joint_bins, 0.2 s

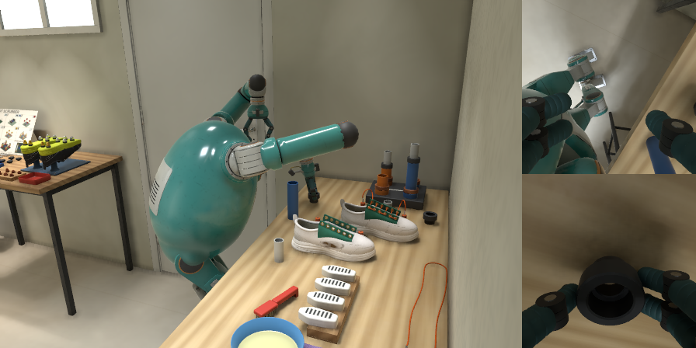R joints 121 42 -92 117 84 -78 35, 422 -24 48, 19 -8 -98, 39 92 0, 42, tips 0 -30 145, 12 29 147, -12 29 146. L joints 119 74 -40 139 -44 102 81, 251 161 272, -2 -3 -100, 92 -38 -1, 57, tips 0 38 145, 12 -37 146, -12 -36 146. Torso joints 402. Base. Camera -364 -1478 710, 34 88 -32, 93 -36 -3

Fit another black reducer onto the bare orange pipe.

131 138 133 113 138 125 102 54 128 128 128 128 126 127 128 127 128 137 92 108 120 107 117 149 116 128 128 128 128 128 128 128 128 128 128 128 128 128
